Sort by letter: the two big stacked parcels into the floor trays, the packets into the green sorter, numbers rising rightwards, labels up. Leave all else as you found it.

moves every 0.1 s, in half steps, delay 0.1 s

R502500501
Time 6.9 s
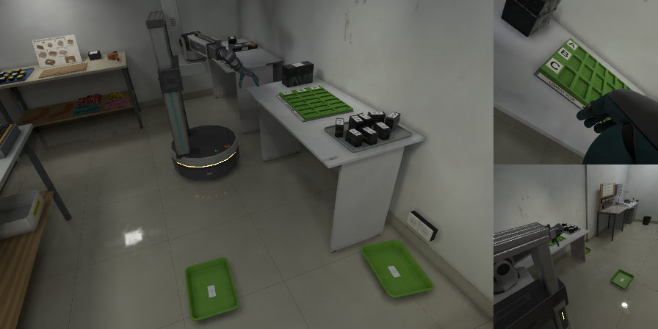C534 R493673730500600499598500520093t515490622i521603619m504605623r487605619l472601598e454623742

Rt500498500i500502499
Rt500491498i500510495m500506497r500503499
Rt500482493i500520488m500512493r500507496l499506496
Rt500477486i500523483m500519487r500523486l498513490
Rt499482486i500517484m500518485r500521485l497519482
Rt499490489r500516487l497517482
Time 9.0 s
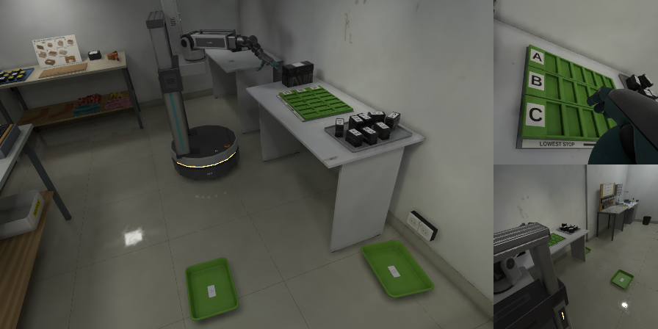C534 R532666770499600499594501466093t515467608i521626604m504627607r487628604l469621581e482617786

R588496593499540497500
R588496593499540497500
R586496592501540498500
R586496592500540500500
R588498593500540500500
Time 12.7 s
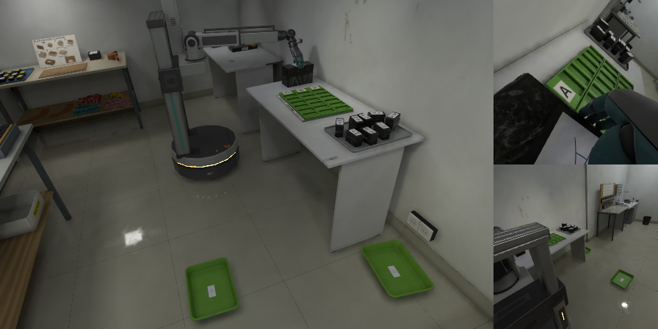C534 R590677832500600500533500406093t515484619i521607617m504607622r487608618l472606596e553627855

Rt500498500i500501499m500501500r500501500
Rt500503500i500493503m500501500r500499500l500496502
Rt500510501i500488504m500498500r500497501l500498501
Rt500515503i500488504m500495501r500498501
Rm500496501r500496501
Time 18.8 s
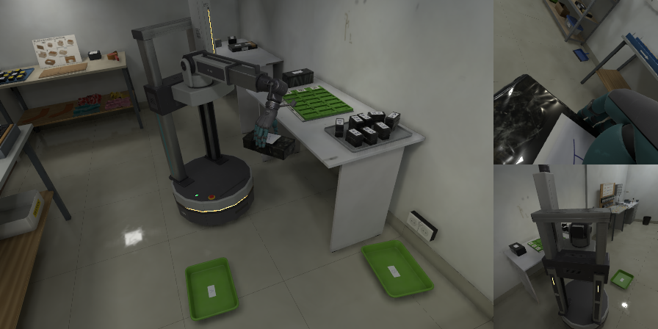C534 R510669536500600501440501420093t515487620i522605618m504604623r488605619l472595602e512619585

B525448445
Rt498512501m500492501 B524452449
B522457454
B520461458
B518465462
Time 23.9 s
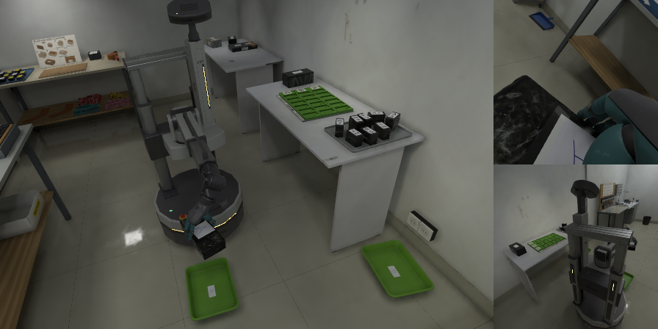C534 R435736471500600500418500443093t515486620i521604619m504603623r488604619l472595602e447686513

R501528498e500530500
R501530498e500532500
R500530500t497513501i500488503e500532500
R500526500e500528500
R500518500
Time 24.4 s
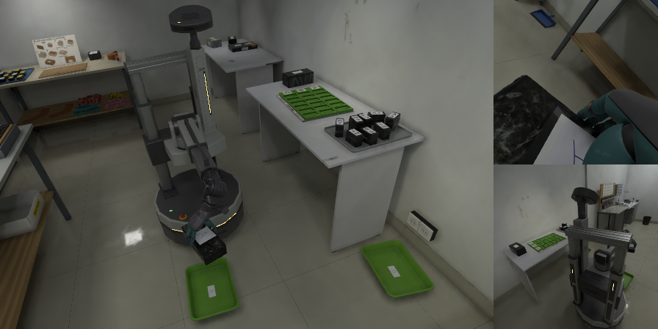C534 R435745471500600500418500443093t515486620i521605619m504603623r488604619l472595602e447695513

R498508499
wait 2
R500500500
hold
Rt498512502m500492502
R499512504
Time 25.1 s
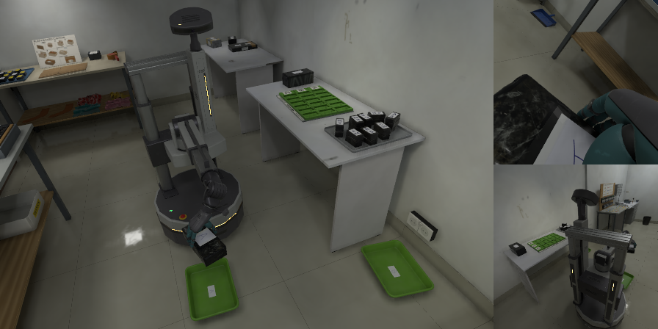C534 R435746471500600500418500443093t515486620i521604619m504603623r488604619l472595602e447697513

R495536509500502500500
R490564518500504500500
R487592525500508500500
R483612530500510500500
R482620532500510500500
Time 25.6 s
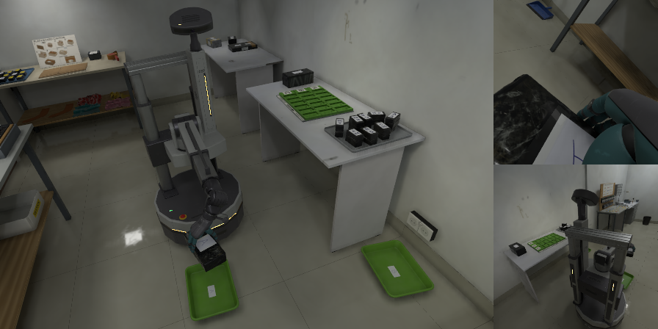C534 R433763476500600500416500446093t515486621i521604619m504603624r488604620l472595602e446709516

R482622534500510500500
R481624536500512500500
R481624536502512501500
R482622534502512501500
R482622534500512500500
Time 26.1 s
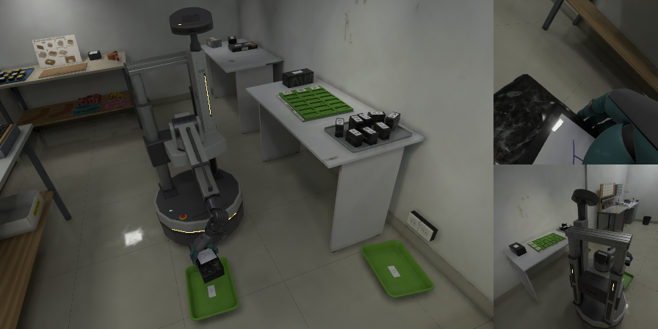C534 R428797485500600500411500455093t515486621i521604619m504603624r488604620l472595602e443737522

R482624534500512500500
R482624532500512500500
R482624532500512500500
R485622531502512501500
R486624529502510501500
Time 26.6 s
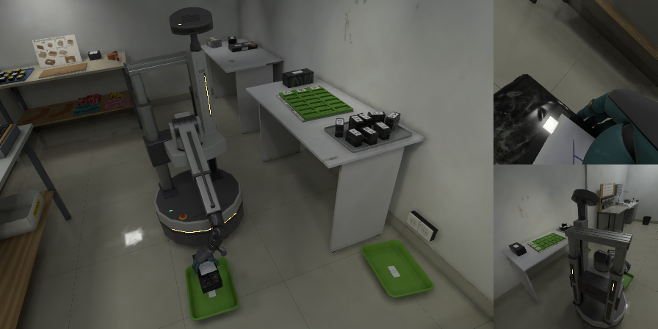C534 R423832494500600500406500466093t515486621i521604619m504603624r488604620l472595602e441767527

R486626527500508500500
R487626525501508498500
R489622519
R493614514
R495594509
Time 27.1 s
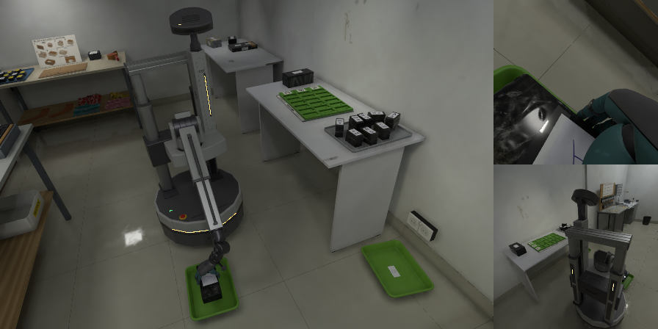C534 R420866500500600500404500472093t515486621i521604619m504603624r488604620l472595602e439798530

R498566506
R499538502
hold
hold
hold
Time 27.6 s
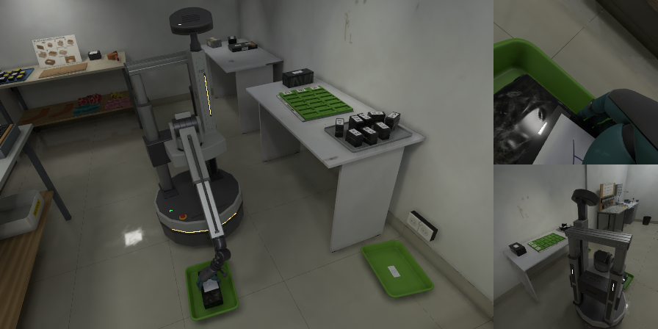C534 R420879501500600500404500472093t515486621i521604619m504603624r488604620l472595602e439813530

hold
R500500500
R500504500
R500508500
R500510500
R500510500
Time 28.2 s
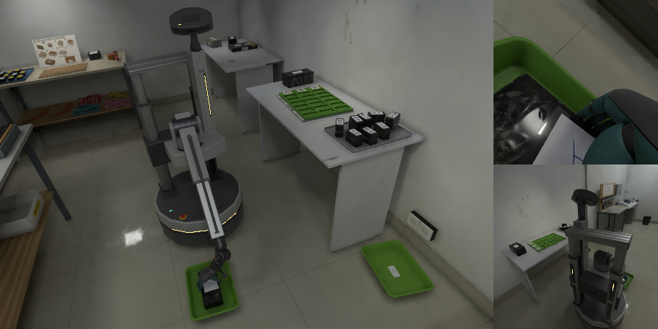C534 R420880501500600500404501472093t515486621i521604619m504603624r488604620l472595602e439813530

R500510500
R500498500
hold
R500500500
hold
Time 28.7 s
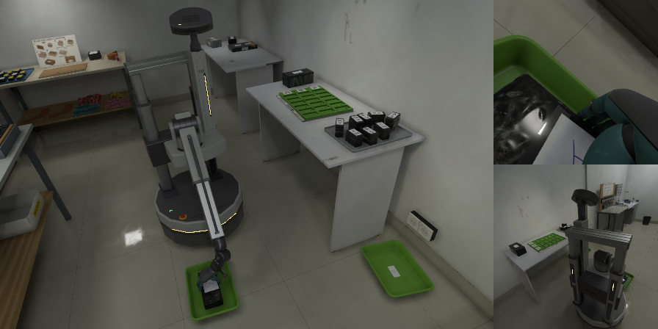C534 R419881501501600500404501472093t515486621i521604619m504603624r488604620l472595602e439814530

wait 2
R500500500t498507501i500493502m501496500r500496501
Rt500501500i500499500m500499500r500499500
Rt500499500i500501500m500501500r500501500
Rm500501500r500500501l500501500
Rt500499499i500501499m500501499l500501499
Ri500501499m500501499r500501500l500502499
Rt499496496i500505496m500504497r500504497l500504498
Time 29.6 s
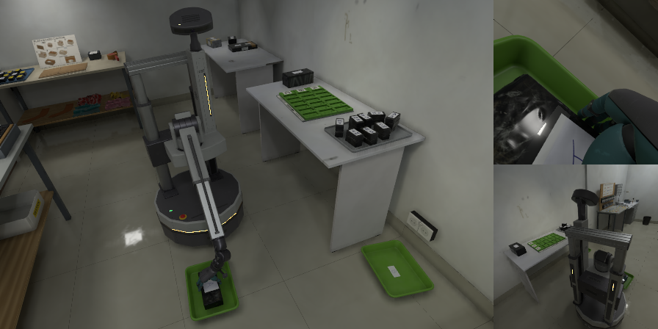C534 R419880501501600500404501472093t516483620i522607618m504605623r488606620l472596601e439814530

Rt499494495i500507495m500510495r500512492l500509495
Rt499491495i500513492m500513493r500513491l500514491
Rt499492496i500511492m500512492r500514490l499515488
Rt501490493i500511491m500511492r500511492l498514487
Rt501492493i500507493m500510492r500508493
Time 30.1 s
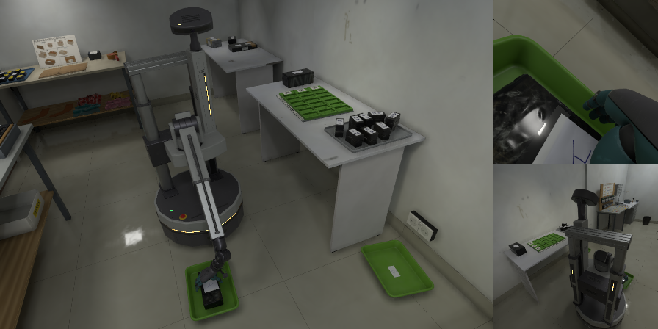C534 R419880501501600500404501472093t513474614i522620609m504619614r488621609l471612590e439814530

hold
Rr500502498l499503496
hold
hold
R500494500
R500478500
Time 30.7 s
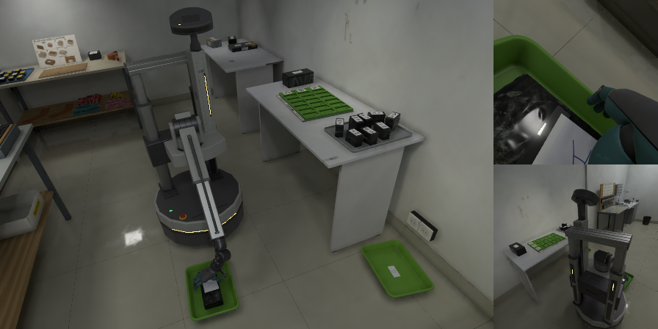C534 R419880501501600500404501472093t514466608i522626603m504628608r488628604l469620582e439814530

R502458501
R508438501
R518416502500498500500
R530396504500492500500
R542384508500486500500
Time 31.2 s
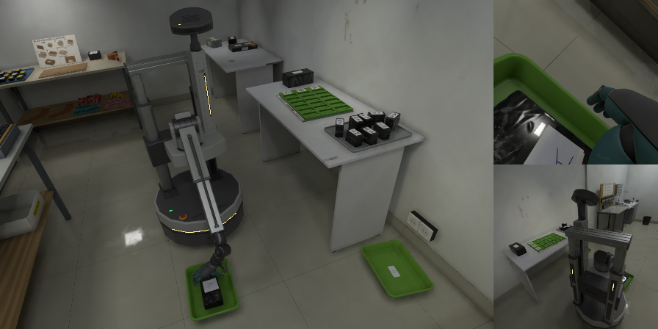C534 R422867501501600500404501471093t514467608i522626603m504628608r488628604l469621581e440802531

R550384509500478500500
R554384509499470497500
R560384511499466497500
R564386512499466497500
R566388511499464497500
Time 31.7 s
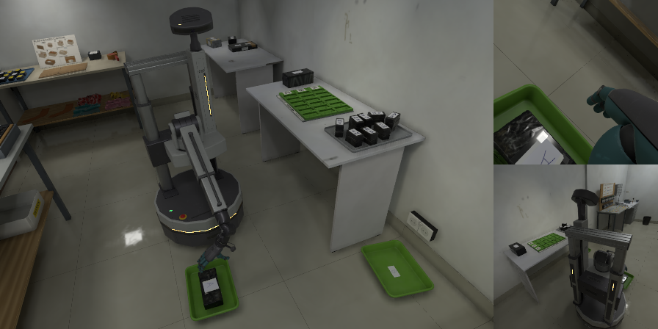C534 R435835504501600499413501451093t514467608i522626603m504628608r488628604l469621581e448772540

R566390511501462496500
R566388513501460496500
R567388515499460496500
R566388517499460496500
R566388517501458496500
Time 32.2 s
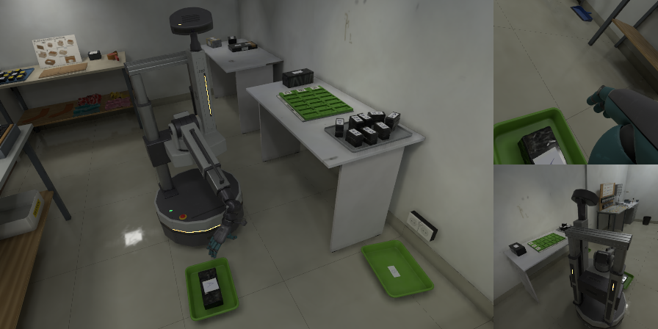C534 R452805508503600500435502424093t514467608i522626603m504628608r488628604l469621581e454745551

R564390518501458496500
R563388520501458496500
R563388520501456496500
R562388522501456496500
R560388523502458494500
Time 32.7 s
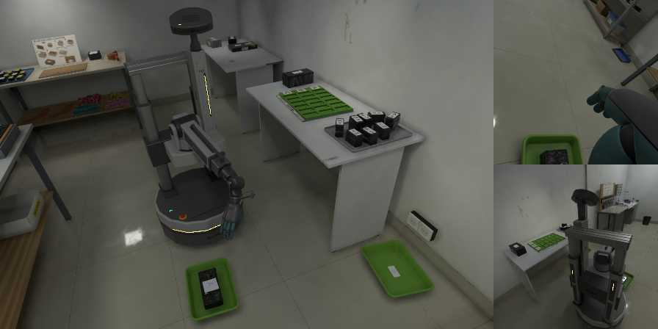C534 R470774513505600502469504405093t514467608i522626603m504628608r488628604l469621581e458719559

R561386526502458494500
R558386527503458497500
R560388530503458497500
R559386531503460497500
R556386533503462497500
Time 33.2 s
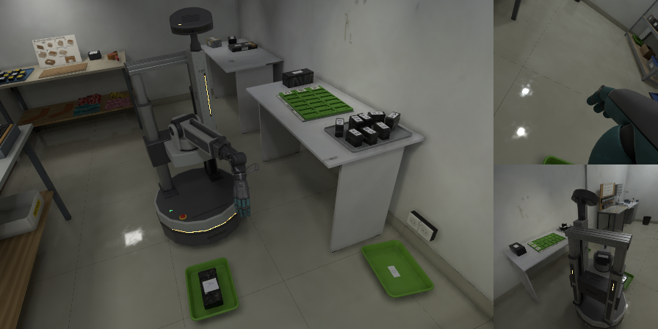C534 R486744521506600506508506400093t514467608i522626603m504628608r488628604l469621581e462694565

R556386535503462497500
R556388533503462497500
R556386533503464497500
R554390532503468497500
R551398531505472498500
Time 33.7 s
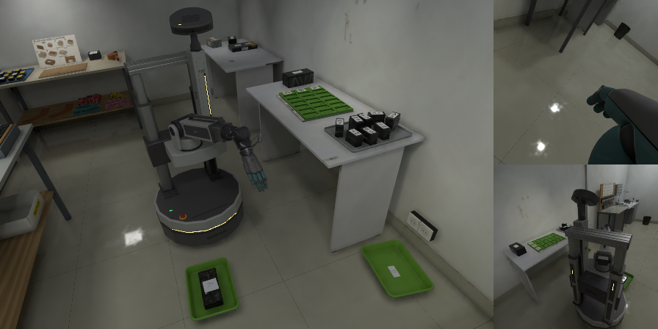C534 R502710532504599510544507410093t514467608i522626603m504628608r488628604l469621581e469664568

R544412524504478499500
R533436516503484499500
R520462509501490498500
R508484503
hold
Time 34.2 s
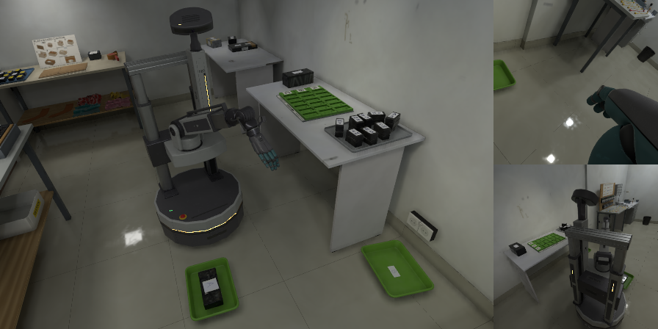C534 R511693537503599512557508418093t514467608i522626603m504628608r488628604l469621581e474652568

R499500497
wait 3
R499500497
hold
R499500497
hold
R499500497
R501500498
R518492509500508500500
R539484522499518502500
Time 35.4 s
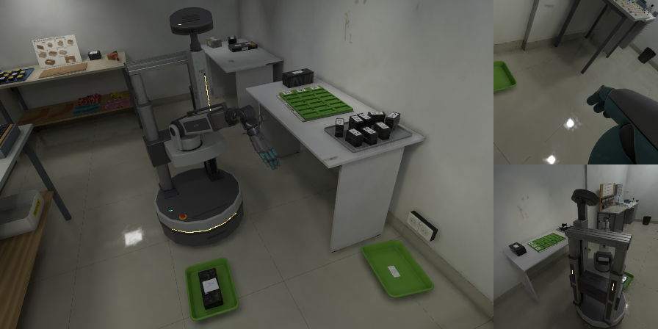C534 R511693538503599512557508418093t514467608i522626603m504628608r488628604l469621581e474651568

R561476537497532503500
R578470544495544502500
R585468549492552504500
R586466552492554504500
R586466552494554504500
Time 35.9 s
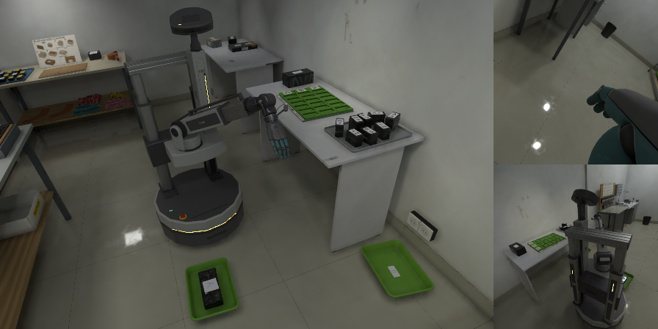C534 R530685549504600506522505403093t514467608i522626603m504628608r488628604l469621581e496645581

R586468550496554505500
R586468550495552507500
R583468546496548505500
R566474536499534504500
R544482524501522503500
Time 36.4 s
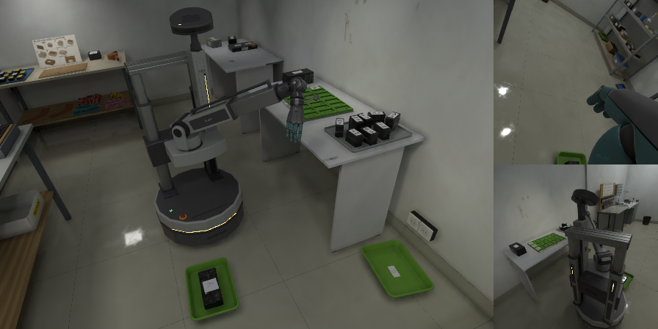C534 R553676562501600500475500403093t514467608i522626603m504628608r488628604l469621581e532637596

R523492512501510503500
hold
hold
R499498497501500498500
R499498497
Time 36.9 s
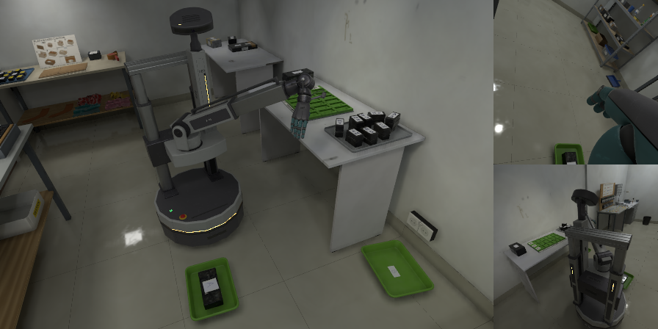C534 R557675565500600500468500405093t514467608i522626603m504628608r488628604l469621581e541635599

hold
hold
B499502502
B496506505
B492510509
B488514512
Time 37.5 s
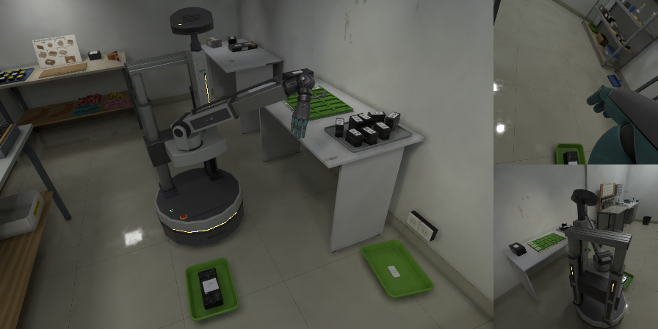C534 R558675566500600501469501405093t514467608i522626603m504628608r488628604l469621581e542635601

B485518516
B482523520
B478526524
B475530527
B473533529
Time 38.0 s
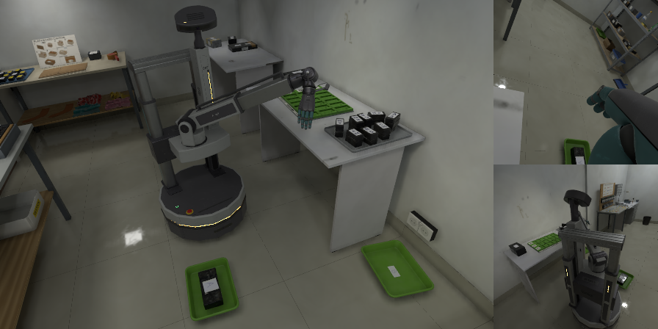C534 R570675590500600501475501403093t514467608i522626603m504628608r488628604l469621581e551635624

B470536532
B468538535
B466540537
B464542538
B462544540
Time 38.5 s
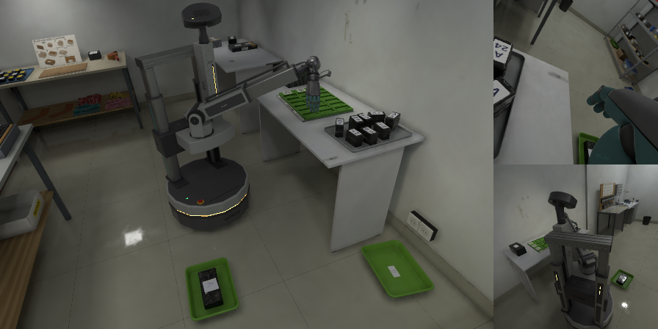C534 R585675637500600501487501401093t514467608i522626603m504628608r488628604l469621581e563635667

B462545541
B461546542
B461547542
B461547542
B461546542
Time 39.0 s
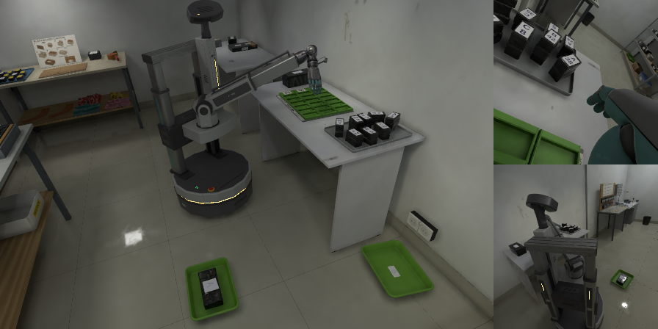C534 R597675697500600501503501400093t514467608i522626603m504628608r488628604l469621581e570635724

B461545542
B462544540
B464542538
B466541537
B468539535
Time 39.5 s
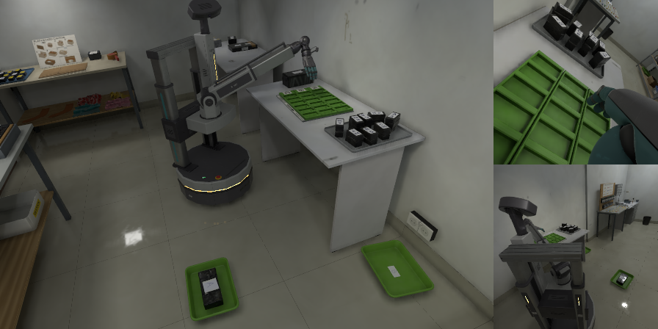C534 R599675758500600500518500402093t514467608i522626603m504628608r488628604l469621581e568635780

B470536532
B472533530
B475529527
B479526524
B482522520
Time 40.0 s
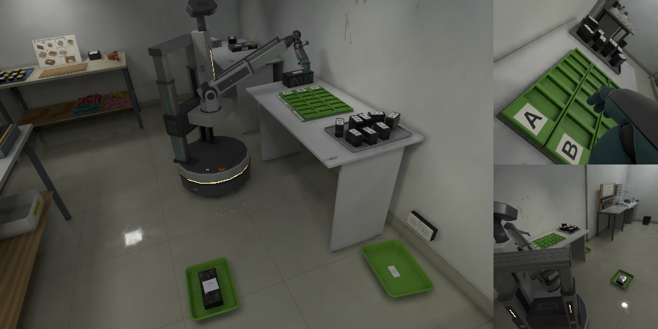C534 R595675805500600500530500405093t514467608i522626603m504628608r488628604l469621581e561635823

B485519517
B488515513
B492510509
B495506505
hold
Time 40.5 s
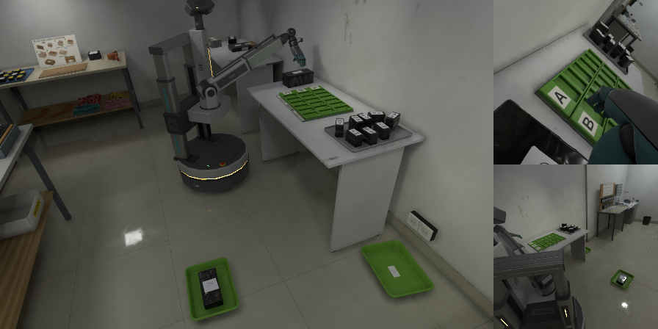C534 R590675828500600500535500406093t514467608i522626603m504628608r488628604l469621581e556635844

hold
hold
R499520497
R496544499500502500500
R498560499
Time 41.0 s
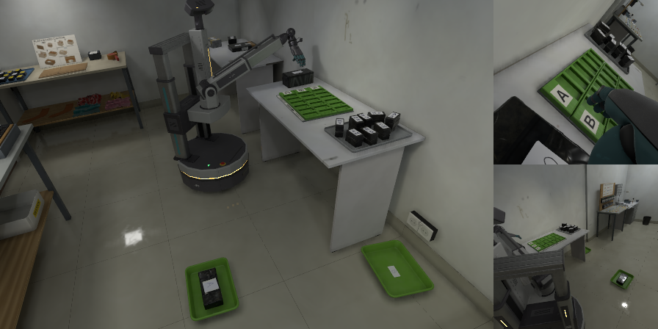C534 R590676829500600501536501407093t514467608i522626603m504628608r488628604l469621581e556636845

R499564497
R499554497
R501540498
R501522498
hold
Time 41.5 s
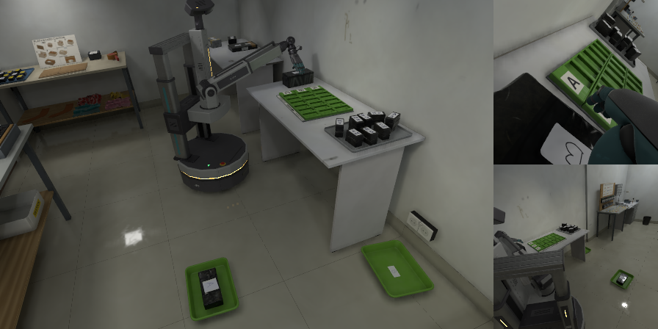C534 R590691829500600500535500406093t514467608i522626603m504628608r488628604l469621581e555649845

hold
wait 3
R500498500
hold
hold
hold
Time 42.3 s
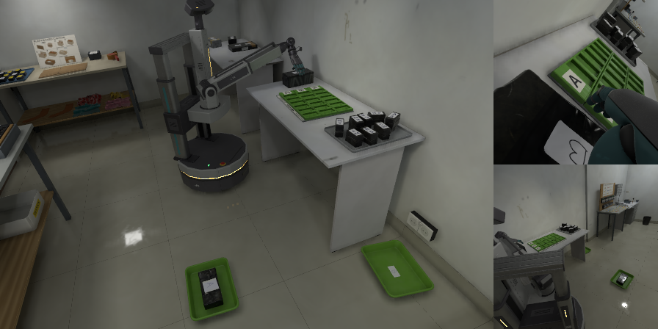C534 R590692829500600500535500406093t514467608i522626603m504628608r488628604l469621581e555650845

Rt501504502i500497502m500496503r500497503l501497504
Rt501506505i500494505m500492506r500493506l502494507
Rt500510508i500491508m500489508r500490508l502492509
Rt500512507i500490508m500489508r500489508l502491509
Rt500511507i500489508m500489508r500489507l501490508
Rt500508504i500489507m500489507r500489507l501490508
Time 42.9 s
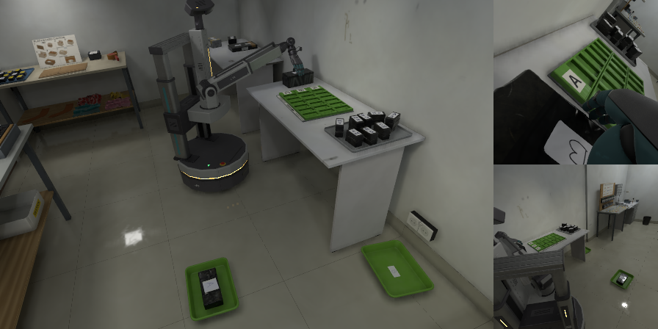C534 R590692829500600500535500406093t515478615i521615612m504615617r488616613l471611592e555650845

Ri500489507m500488505r500489506l500490506
Rt500500501i500498500m500500499r500499500l500498502
R500502500500500500500t500500499i500498499m500501498r500498501
Rt500508503i499497500m500501498
Ri499494501m500497500
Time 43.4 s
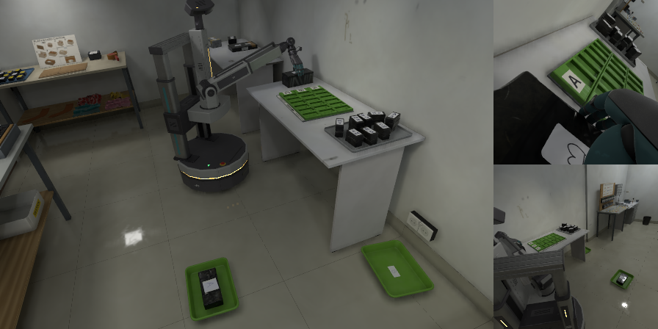C534 R590692829500600500535500406093t515482619i522609615m504610620r488609617l472603597e555650845

Rt501509504i500488505m500491504r500496501l500499501
Rt500514503i500488505m500491504r500495502l500496502
Rt500517502i500488505l500495503
Rt499520503r500499500l500495503
R501494496i500488504r500498501
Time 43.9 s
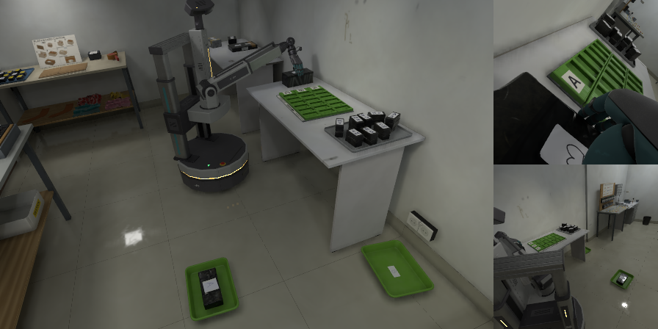C534 R589691829500600500535500406093t516484619i521607617m504606622r487607618l472600599e555650845

R501480496t498517503m500492501
R500460489i500485505
R493444476500498500500t497515502m500490501r500494502
R483436452500494500500
R472442422500486500500
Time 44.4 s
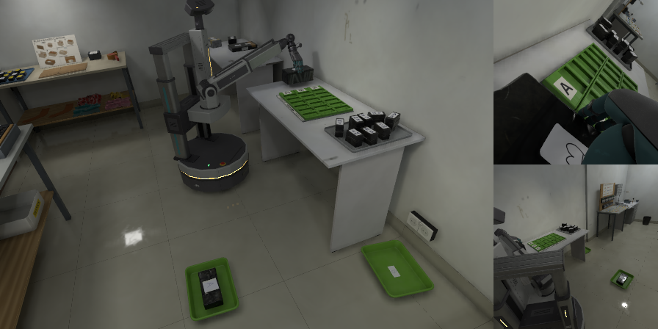C534 R589683826500600500536500407093t517485620i521607617m504607622r487608618l472597601e554643843

R464456398502480501500
R459472388502478501500t496517502i500486504m500492501r501497501
R461482389500480500500
R464484398498482499500
R470488417498486499500
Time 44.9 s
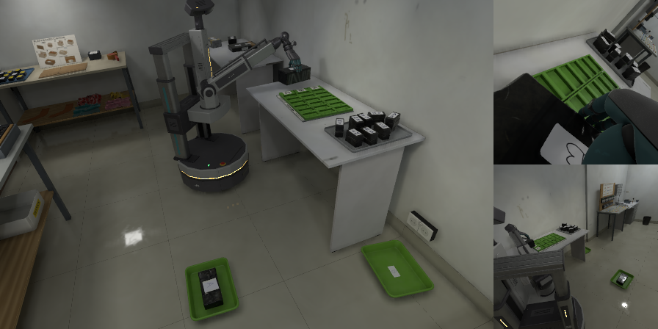C534 R578674799500600501552501415093t516486620i521608617m504607622r488609618l472597601e541636818

R478490441500492500500t496515502i500485505m501490502r500494502
R489494464499496502500
R496496486
hold
hold
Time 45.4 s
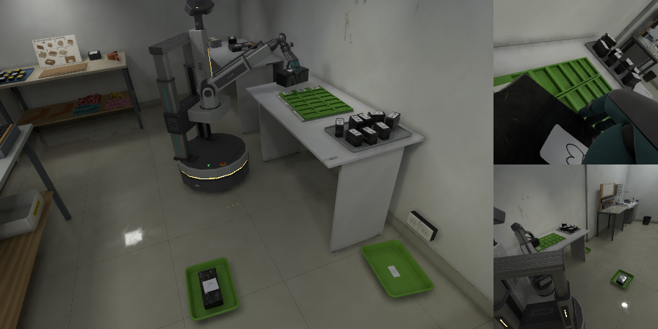C534 R574673788500600500557500418093t515485620i522607618m504607622r488608618l472597601e534635806

Rt497517502i500487504m500492501r500496501
hold
B500496500
B501491499
B501487498
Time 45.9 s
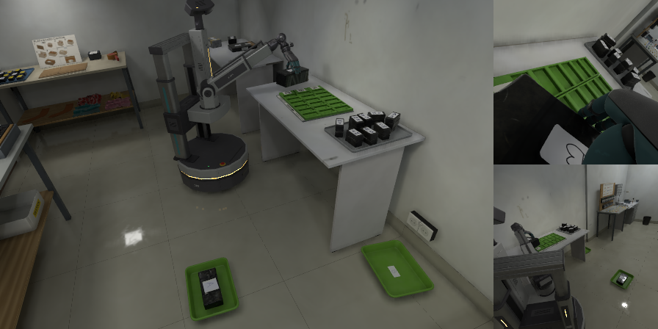C534 R574673787500600500557500418093t515485620i522607617m504607622r488608618l472597601e534635805

B502483497
B502478496
B503474495
B503470495
B504465494
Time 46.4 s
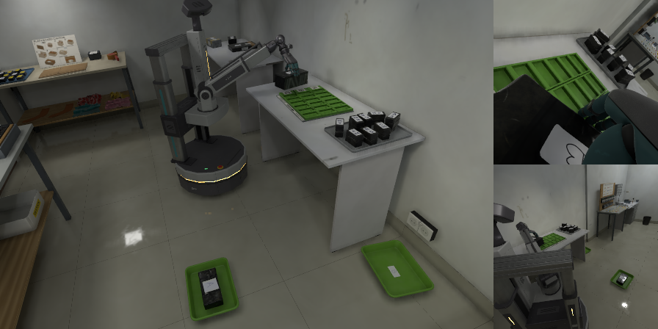C534 R570673774500600500556500417093t515485620i522607617m504607622r488608618l472597601e531635794

B504461493
B504458493
B504454493
B505450492
B506447491
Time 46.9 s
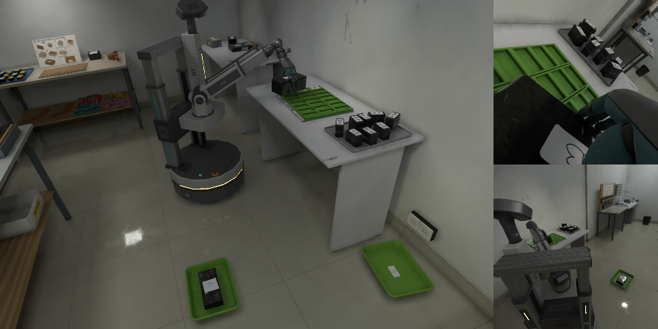C534 R562673748500600500554500416093t515485620i522607617m504607622r488608618l472597601e524635770

B506444490
B506442490
B506438489
B506435489
B506433489
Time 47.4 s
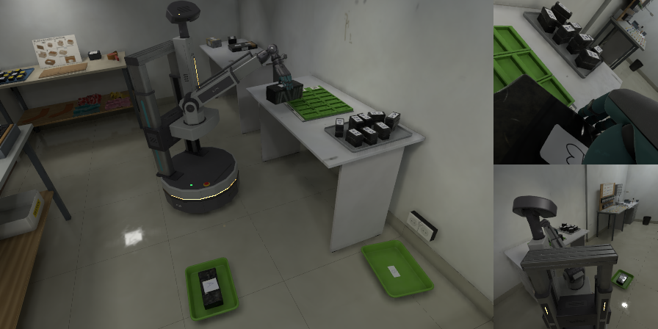C534 R551673712500600500550500414093t515485620i522608617m504607622r488608618l472597601e513635736

B506432489
B507430488
Ri500488504m500493501r500495502 B507428488
B507427487
B507425487
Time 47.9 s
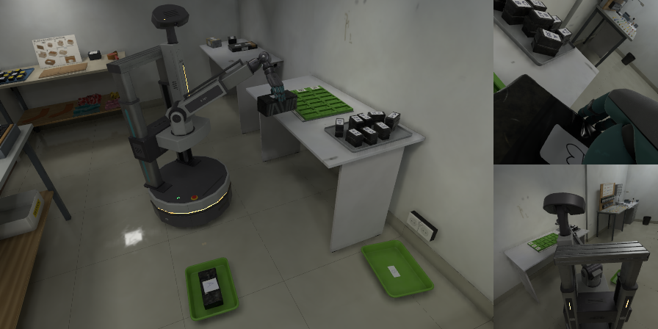C534 R534673669500600500546500411093t515485620i522608617m504607622r488608618l472597601e499635696

Rt498516502r500493502 B507425487
B507425488
B507424487
B508424487
Rr500495502 B508425487
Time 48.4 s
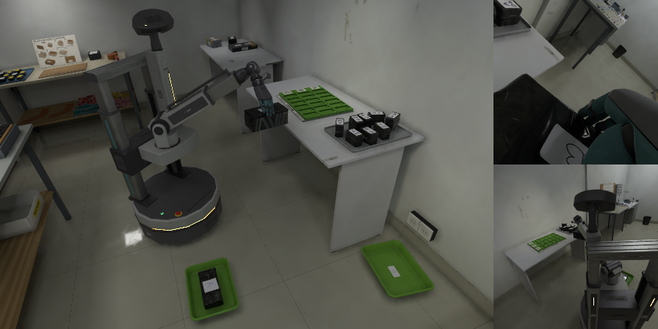C534 R515673624500600500542500409093t516485620i522608617m504607622r488608618l472597601e480635653

B507426488
B507426488
R499496497t497516502r500493502 B507427488
B507428487
B506431488
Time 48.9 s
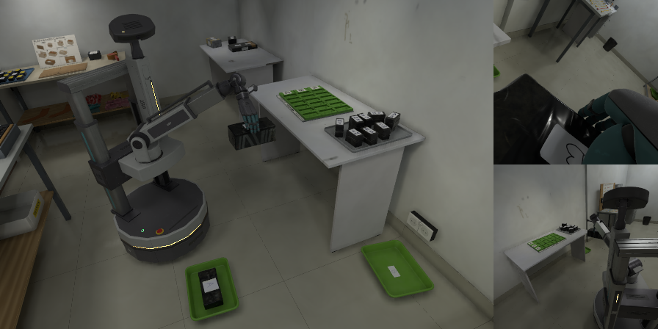C534 R494673581500600500538500407093t515485620i522608617m504607622r487608618l472597601e461635611

B506433489
Rr501495502 B506435489
B506437489
B506440490
Rr500493502 B506443490
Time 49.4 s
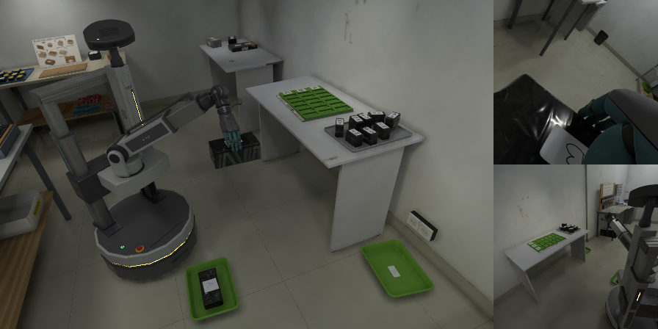C534 R473673544500600500534500406093t515485620i522608617m504607622r488608618l472597601e441635574

B506446491
B505449492
B505453492
B504456492
B504460493
